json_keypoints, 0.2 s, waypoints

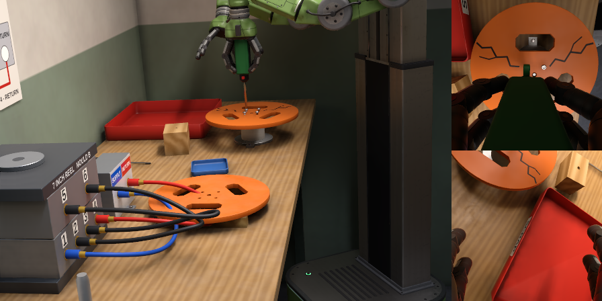R 339 -319 213, 32 47 -82, 94 -3 34, 126, tips 18 -74 147, 18 74 147, -18 74 147, -18 -74 147. L 358 -66 224, -1 -1 -100, -85 53 1, 35, tips 19 25 146, 18 -26 146, -18 -25 146, -18 24 146. Base. Camera 1109 1875 617, -31 -90 -30, -93 35 -7
{"right": {"points": [301.2, -374.8, 311.8, 270.9, -316.4, 187.7, 408.0, -321.0, 238.1], "thumb": [18.4, -73.8, 146.7], "index": [18.4, 73.6, 146.7], "middle": [-18.4, 73.6, 146.7], "ring": [-18.4, -73.7, 146.7]}, "left": {"points": [359.0, -65.6, 343.5, 334.4, -51.8, 223.7, 380.8, -80.8, 223.4], "thumb": [18.6, 24.7, 145.9], "index": [18.4, -26.1, 145.9], "middle": [-18.4, -25.2, 145.8], "ring": [-18.4, 23.7, 145.8]}, "base": [0.0, 0.0, 0.000]}

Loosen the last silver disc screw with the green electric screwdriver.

{"right": {"points": [302.3, -375.3, 311.4, 271.9, -316.7, 187.3, 409.0, -321.4, 237.6]}, "left": {"points": [360.2, -64.9, 350.9, 341.9, -55.1, 231.0, 376.0, -76.4, 230.8], "thumb": [17.9, -11.1, 128.1], "index": [18.4, 22.7, 117.1], "middle": [-18.4, 23.2, 117.2], "ring": [-18.4, -22.7, 118.0]}, "base": [0.0, 0.3, 0.000]}
